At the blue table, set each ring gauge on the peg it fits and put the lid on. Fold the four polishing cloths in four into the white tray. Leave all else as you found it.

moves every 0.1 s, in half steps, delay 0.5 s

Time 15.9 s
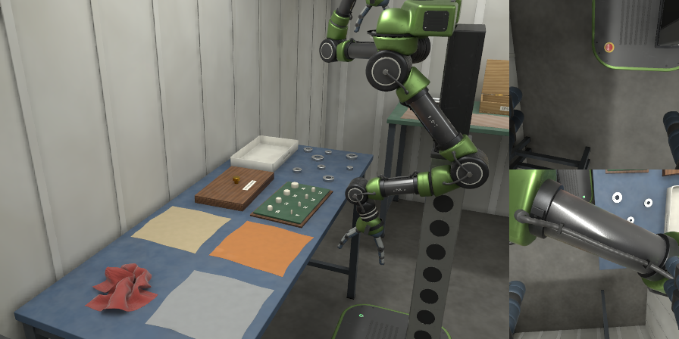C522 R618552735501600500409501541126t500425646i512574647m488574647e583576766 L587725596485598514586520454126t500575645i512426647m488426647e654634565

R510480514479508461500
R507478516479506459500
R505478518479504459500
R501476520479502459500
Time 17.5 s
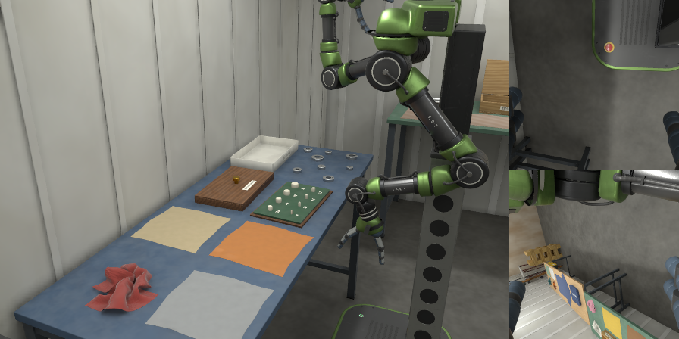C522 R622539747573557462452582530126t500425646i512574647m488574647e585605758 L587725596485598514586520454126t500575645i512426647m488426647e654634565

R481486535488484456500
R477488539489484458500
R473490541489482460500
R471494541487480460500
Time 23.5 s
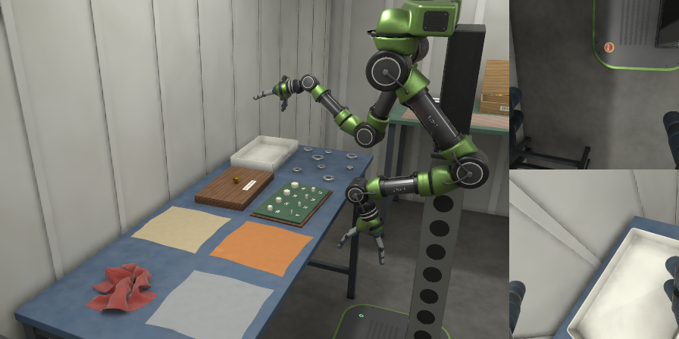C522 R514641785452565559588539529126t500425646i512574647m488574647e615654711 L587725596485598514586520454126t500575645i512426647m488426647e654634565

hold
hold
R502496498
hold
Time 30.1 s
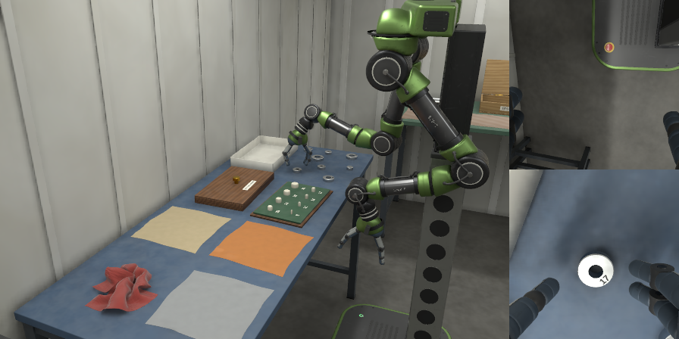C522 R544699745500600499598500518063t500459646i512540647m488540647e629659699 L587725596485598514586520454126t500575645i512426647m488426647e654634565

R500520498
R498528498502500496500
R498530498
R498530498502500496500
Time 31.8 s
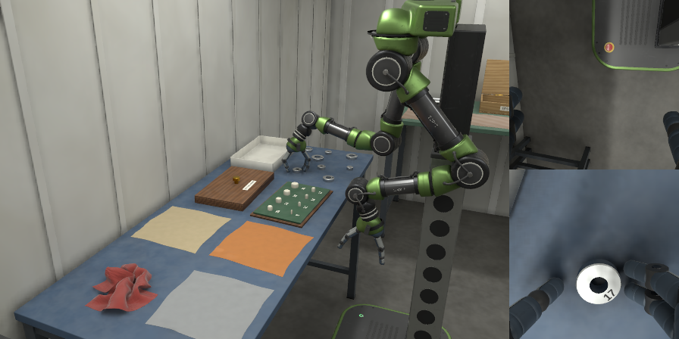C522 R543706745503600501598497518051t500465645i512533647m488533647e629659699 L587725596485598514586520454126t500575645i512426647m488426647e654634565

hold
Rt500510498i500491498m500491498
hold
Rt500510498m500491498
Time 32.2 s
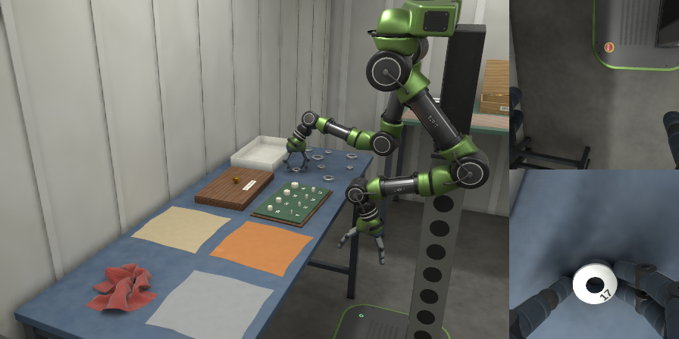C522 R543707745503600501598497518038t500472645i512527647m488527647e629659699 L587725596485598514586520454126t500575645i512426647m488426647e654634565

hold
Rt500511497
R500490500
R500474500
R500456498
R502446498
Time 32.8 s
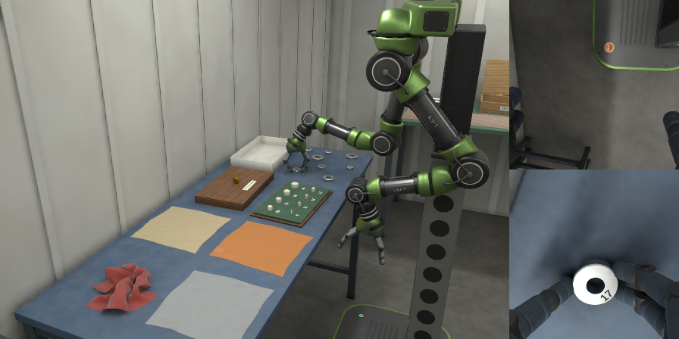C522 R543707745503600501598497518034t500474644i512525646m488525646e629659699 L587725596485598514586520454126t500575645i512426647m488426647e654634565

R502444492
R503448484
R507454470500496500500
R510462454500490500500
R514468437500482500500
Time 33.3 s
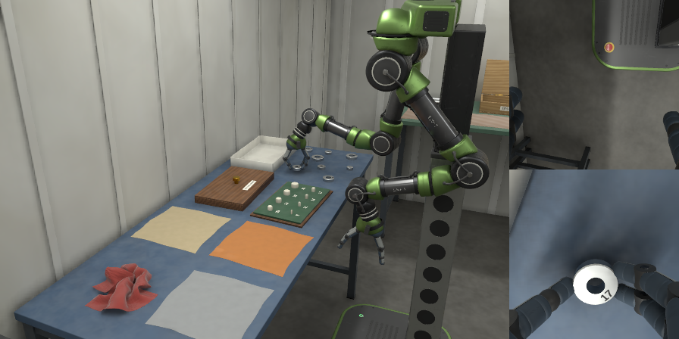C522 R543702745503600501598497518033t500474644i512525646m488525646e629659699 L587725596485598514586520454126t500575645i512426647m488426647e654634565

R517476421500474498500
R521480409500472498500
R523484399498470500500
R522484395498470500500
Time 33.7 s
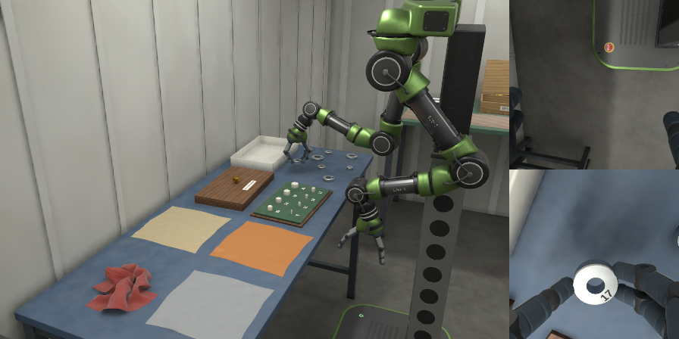C522 R544694742503600501598497519033t500474644i512525646m488525646e629659699 L587725596485598514586520454126t500575645i512426647m488426647e654634565

R522486395498470500500
R522486395500470500500
R522486395498470500500
R522486395498470500500
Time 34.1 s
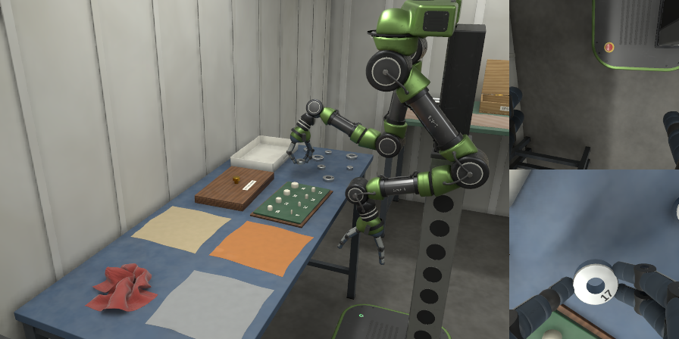C522 R546690728504600502594496533033t500474644i512525646m488525646e633659695 L587725596485598514586520454126t500575645i512426647m488426647e654634565

R522484395498470500500
R522486395498470498500
R522486393498472498500
R519488413498476500500
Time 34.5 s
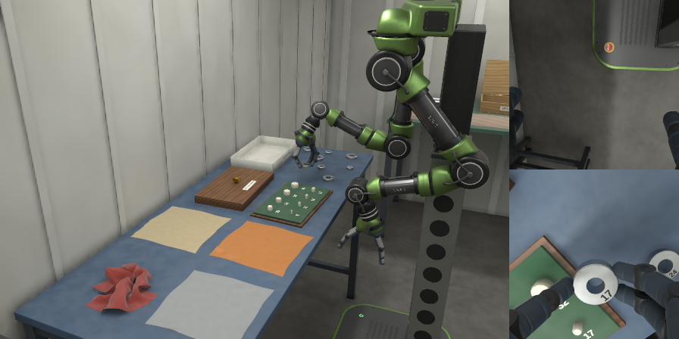C522 R550687710503600503587496550033t500474644i512525646m488525646e640660692 L587725596485598514586520454126t500575645i512426647m488426647e654634565

R512492448
hold
hold
hold
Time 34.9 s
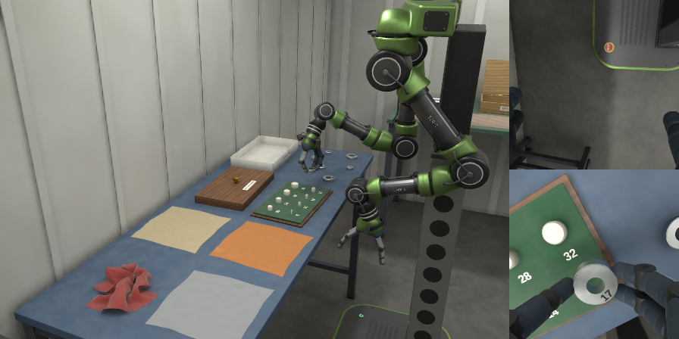C522 R554685692503600503576496565033t500474644i512525646m488525646e645660691 L587725596485598514586520454126t500575645i512426647m488426647e654634565

hold
hold
R498500500
hold
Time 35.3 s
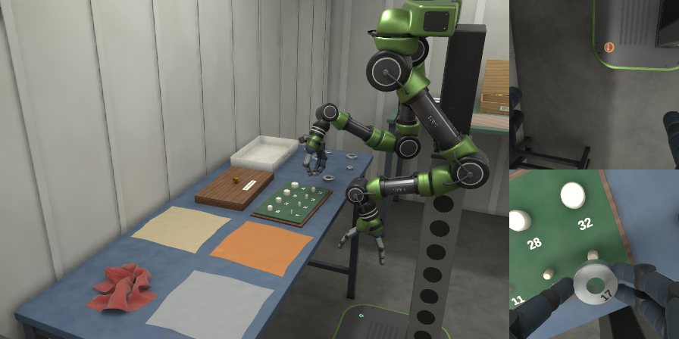C522 R556684683502600503570496571033t500474644i512525646m488525646e646659692 L588725596485598514586520454126t500575645i512426647m488426647e654634565

hold
hold
R500518500
R500536500
R502550500
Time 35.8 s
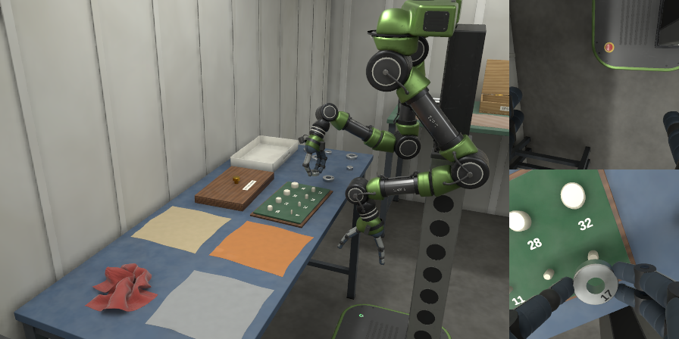C522 R555684683502600503571497571033t500474644i512525646m488525646e646659691 L587725596485598514586520454126t500575645i512426647m488426647e654634565

R502554500
R502554500500498500500
R502552500
R502534500
R502516500500500500500
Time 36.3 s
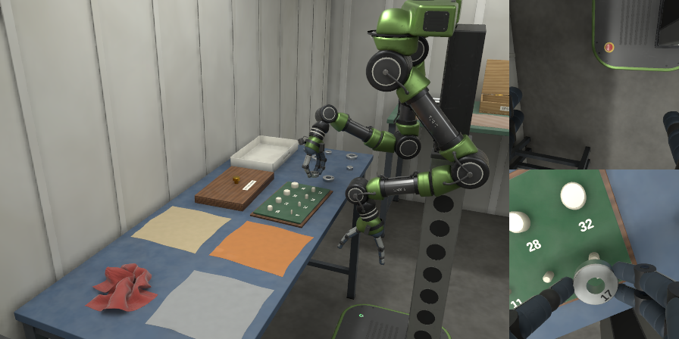C522 R555687683502600502571497571033t500474644i512525646m488525646e647659691 L587725596485598514586520454126t500575645i512426647m488426647e654634565

hold
R500500500
hold
hold
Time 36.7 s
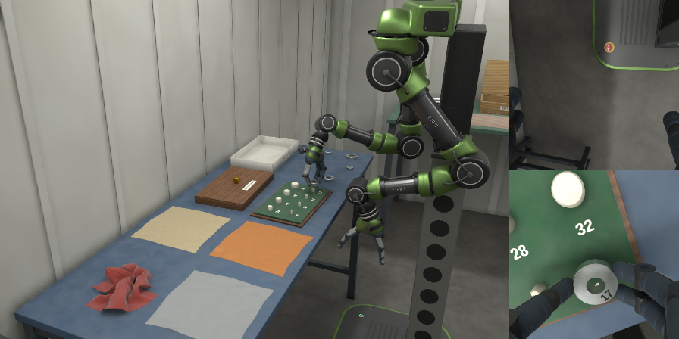C522 R555696683503600503570496571033t500474644i512525646m488525646e650659691 L588725596485598514586520454126t500575645i512426647m488426647e654634565

R500502498
R500506498
R500510498
R502510500
R502510500
R500512500
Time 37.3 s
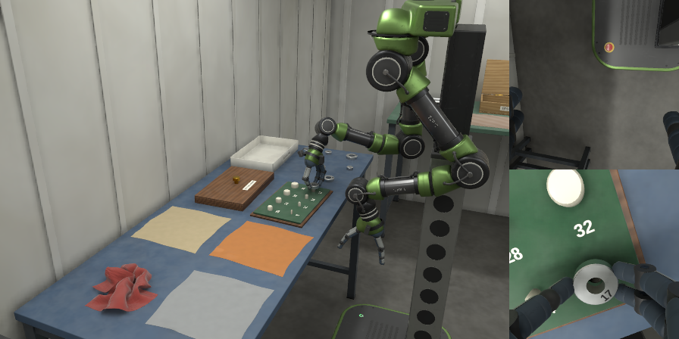C522 R555698683503600503570496571033t500474644i512525646m488525646e650659691 L587725596485598514586520454126t500575645i512426647m488426647e654634565

R500512498
R500510498
R502510498
R500510498
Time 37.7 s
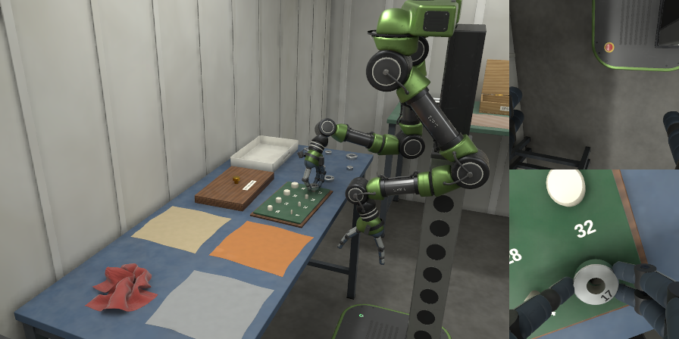C522 R555700683503600503570496571033t500475644i512525646m488525646e650659691 L588724596485598514586520454126t500575645i512426647m488426647e654634565

hold
R500504500
Rt500509499i500490498m500490498
hold
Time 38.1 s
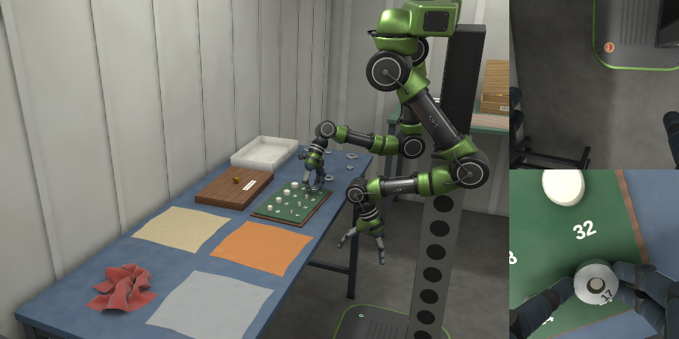C522 R555702683503600503570496571033t500475644i512525646m488525646e651659691 L587725596485598514586520454126t500575645i512426647m488426647e654634565

hold
Rt500507498i500492498m500492498
Rt500502499i500497499m500497499
Rt500499500i500501500m500501500
Rt500498500i500502500m500502500
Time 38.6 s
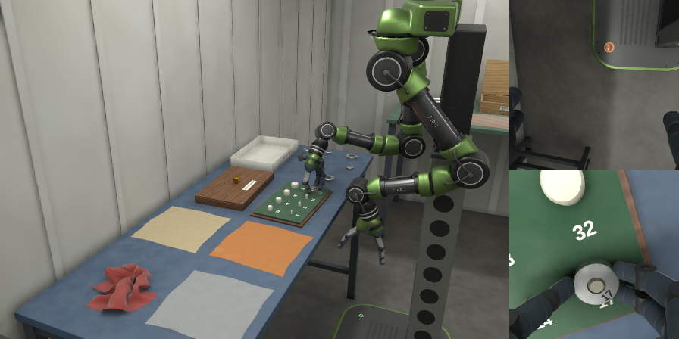C522 R555703682502600502570497571033t500475644i512525646m488526646e651659691 L588725596485598514586520454126t500575645i512426647m488426647e654634565

Rt500496500i500503500m500503500
Rt500495500i500504500m500504500
Rt500489501i500508500m500508500
Rt500488502i500506500m500506500
Rt500487502
R500504500t500489501
Rt500490501
Rt500492501
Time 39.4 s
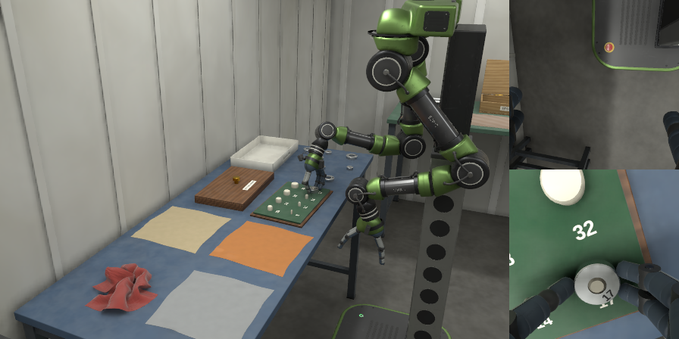C522 R555703682502600502570497571040t500473644i512530646m488530646e651659691 L588725596485598514586520454126t500575645i512426647m488426647e654634565

hold
hold
R500482500
R500458500t500496501
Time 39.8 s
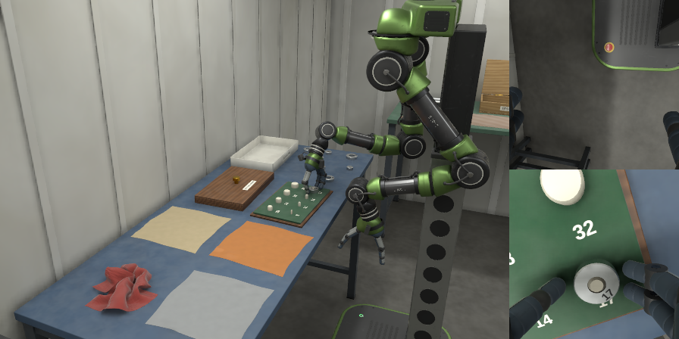C522 R555703682502600502570497571054t500464645i512535646m488535646e651659691 L588725596485598514586520454126t500575645i512426647m488426647e654634565

R498440504t500501500
R500436512t500505500
R503446528t500506499
R504456546500502500500t500501499m500499500
R504472568t500502500m500501500
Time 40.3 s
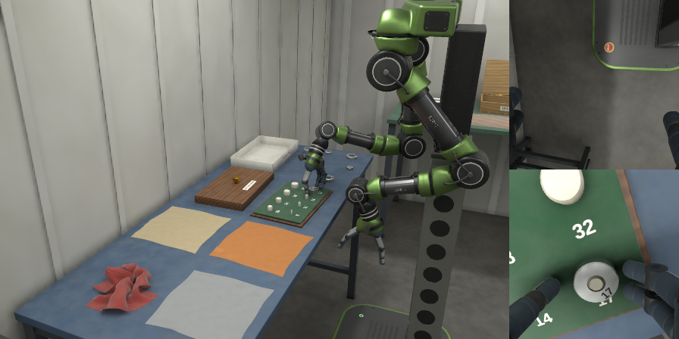C522 R555701682502600502570497571060t500458646i512535646m488535646e651659691 L588725596485598514586520454126t500575645i512426647m488426647e654634565

R505484586502504500500i500501500
R505494600t500501500
R506498608502504498500
R506500612
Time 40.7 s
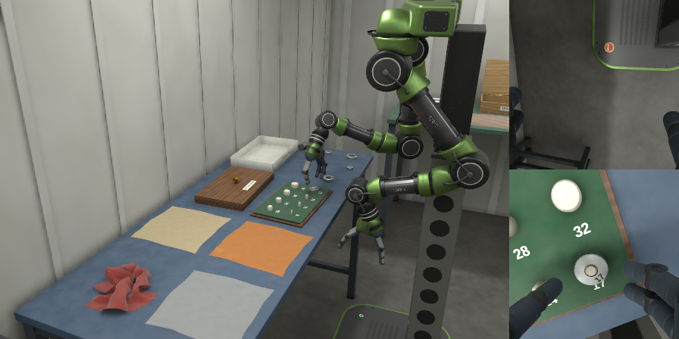C522 R555691685502600502570497571055t500462645i512535646m488535646e649659691 L587725596485598514586520454126t500575645i512426647m488426647e654634565

R506500612t500499500i500501500m500501500
R506500612502502500500
R506500612502504500500
R508498612
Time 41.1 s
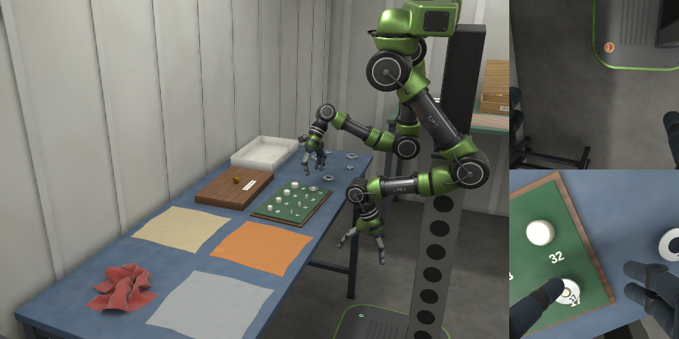C522 R556688700502600502571497570055t500463645i512535646m488535646e647659690 L588725596485598514586520454126t500575645i512426647m488426647e654634565

R508498612502504498500i500501500m500501500
R506498612
R506500610502504500500t500499500
R506500612
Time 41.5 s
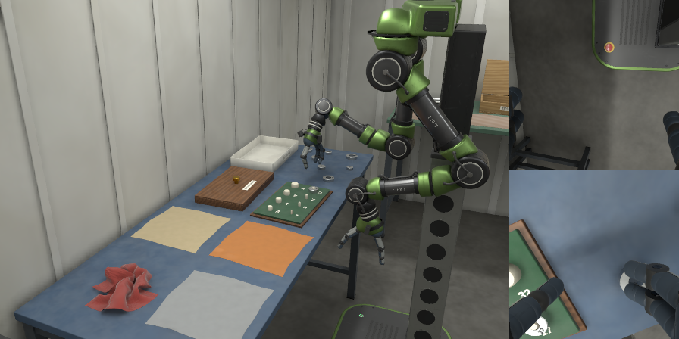C522 R558688719503600502572497569056t500463645i512536646m488536646e641660691 L587725596485598514586520454126t500575645i512426647m488426647e654634565

R508500610502504500500i500501500m500501500
R508498612
R508498610t500499500i500502500
R508498610502502498500
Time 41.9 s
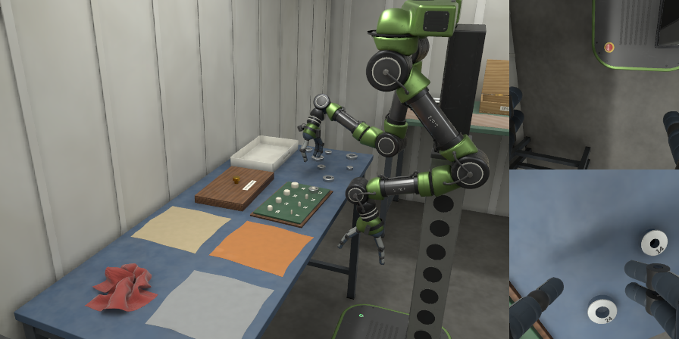C522 R559688739503600502574496567057t500462645i512536646m488537646e634659696 L588725596485598514586520454126t500575645i512426647m488426647e654634565

R506498610502504500500m500501500
R506498610
R508498612500504500500t500499500m500501500
R508498610
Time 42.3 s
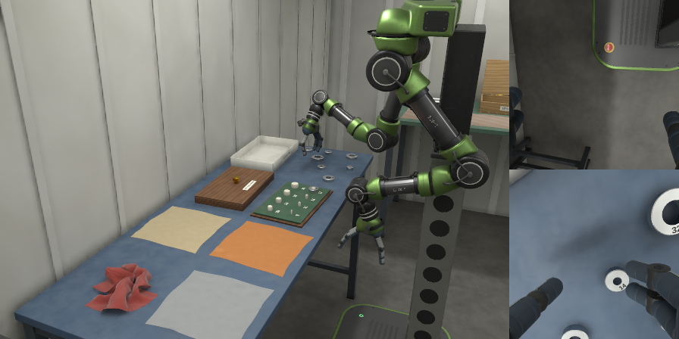C522 R560688758503600503575496566058t500462645i512537646m488537646e627658705 L587725596485598514586520454126t500575645i512426647m488426647e654634565

R508498610502504500500
R506498610
R508498610502504500500t500499500i500501500m500502500
R508496610
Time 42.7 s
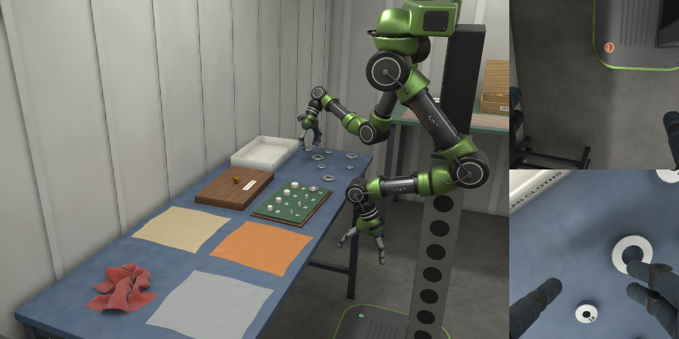C522 R561688777503600503576496565060t500461645i512538646m488538646e621654717 L587725596485598514586520454126t500575645i512426647m488426647e654634565

R508500604
R505510580502502500500
R504522550
R503520522
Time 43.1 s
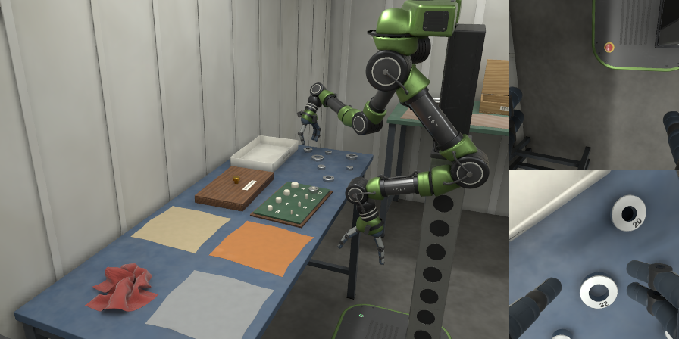C522 R562689797503600502577496563061t500460645i512538646m488538646e617648731 L587724596485598514586520454126t500575645i512426647m488426647e654634565

R502510506
hold
hold
hold
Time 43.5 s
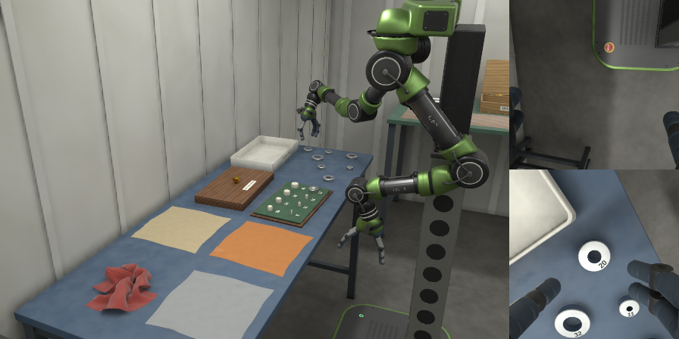C522 R564690814504600502578496562062t500460645i512539646m488540646e613638745 L587724597485598514586520454126t500575645i512426647m488426647e654634565

hold
hold
R502496496
hold
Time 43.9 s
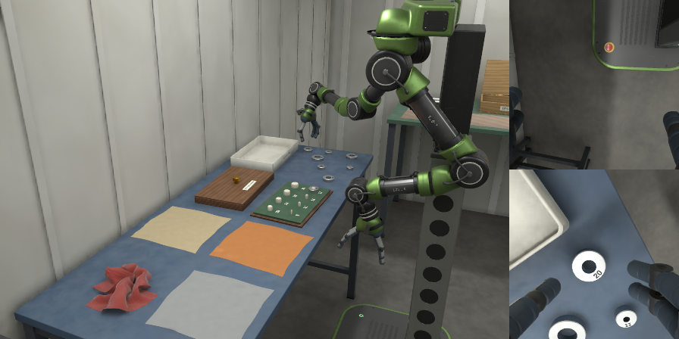C522 R564692816504600503578496562062t500460645i512539646m488540646e613637747 L587724596485598514586520454126t500575645i512426647m488426647e654634565

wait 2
R500518492
R498536488
R498548486
R498546490500500502500
R500540492
R502534494
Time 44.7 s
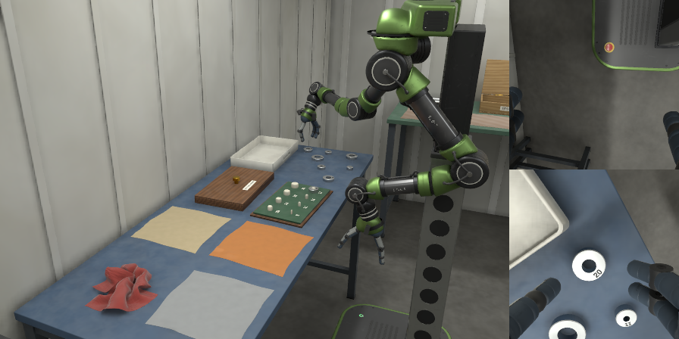C522 R564692816504600503579495562062t500460645i512539646m488540646e613637747 L587724597485598514586520454126t500575645i512426647m488426647e654634565

R502530496
R502528496
R500518498
hold
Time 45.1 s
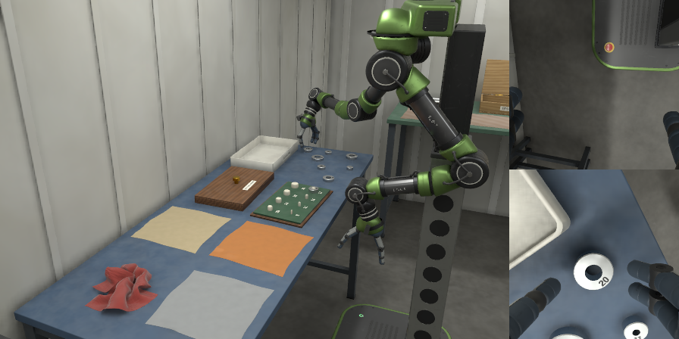C522 R563700814503600502578496562062t500460645i512539646m488540646e613638746 L587724597485598514586520454126t500575645i512426647m488426647e654634565

hold
hold
Rt500504500i500496500m500496500
Rt500512500i500488500m500488500
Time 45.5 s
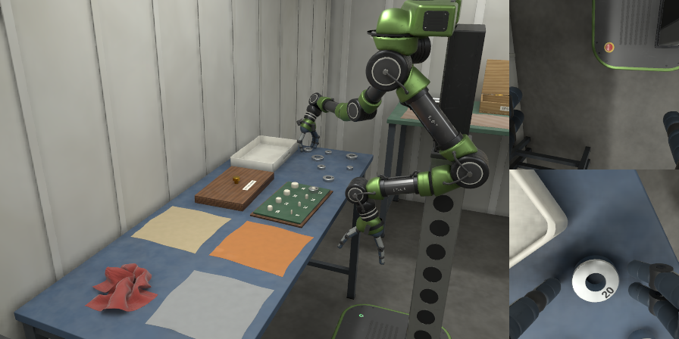C522 R563706814503600502579496562062t500460645i512539646m488540646e613638746 L587724597485598514586520454126t500575645i512426647m488426647e654634565

Rt500512500
Rt500512500i500489500m500488500
Rt500501500i500499500m500499500
Rt500504499i500497500m500497500
Rt500509497i500494498m500493498
Rt500512496i500491498m500491498
